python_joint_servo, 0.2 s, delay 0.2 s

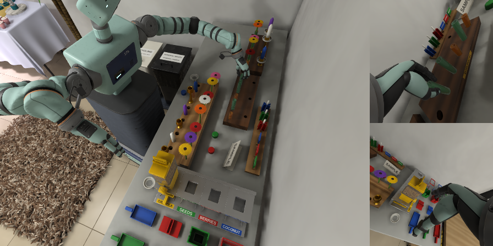R joints 44 126 -12 114 137 -75 52, 429 -365 392, -2 5 -100, 100 -2 -2, 81, tips 13 -10 103, 18 89 104, 3 90 105. L joints 39 67 -21 91 86 -69 21, 585 382 99, 4 4 -100, -95 32 -2, 17, tips 12 -24 104, 18 -51 105, 3 -56 105. Torso joints 193. Base. Camera 793 -448 898, -34 43 -84, 85 53 -7
right.servo_j([0.767, 2.203, -0.203, 1.991, 2.386, -1.313, 0.900])
right.gripper.move(0.081)
right.move_thumb(0.013, -0.010, 0.103)
right.move_index(0.018, 0.089, 0.104)
right.move_middle(0.003, 0.090, 0.105)
left.servo_j([0.679, 1.163, -0.361, 1.589, 1.500, -1.209, 0.359])
left.gripper.move(0.017)
left.move_thumb(0.012, -0.024, 0.104)
left.move_index(0.018, -0.051, 0.105)
left.move_middle(0.003, -0.056, 0.105)
torso.move(0.193)
base.move(0.000, 0.000, 0.000)

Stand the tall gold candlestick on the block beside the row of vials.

right.servo_j([0.769, 2.203, -0.206, 1.991, 2.386, -1.312, 0.900])
left.servo_j([0.724, 1.242, -0.352, 1.687, 1.584, -1.299, 0.467])
left.gripper.move(0.049)
left.move_thumb(0.013, -0.008, 0.104)
left.move_index(0.018, -0.070, 0.105)
left.move_middle(0.003, -0.071, 0.105)
